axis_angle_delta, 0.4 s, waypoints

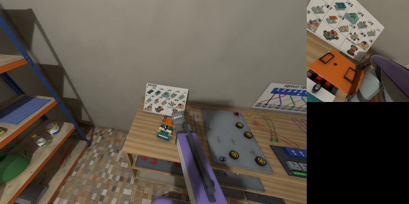R 668 96 924, 0 1 -100, 96 -27 0, 79, tips 15 -1 122, 24 93 122, 6 93 123, -8 29 65, -17 31 57. Base. Camera 40 186 1680, 75 13 -65, 17 -99 0

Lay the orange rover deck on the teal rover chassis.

position: 1.0 1.8 0.1; rotation: 0.04 0.01 1.00 23.9; gripper: 6.4; thumb: 0.1 1.8 0.0; index: -0.1 -1.3 0.2; middle: 0.0 -0.5 0.0; ring: 0.0 0.0 -0.1; little: 0.0 0.0 0.1
base: 0.0 0.0 0.0
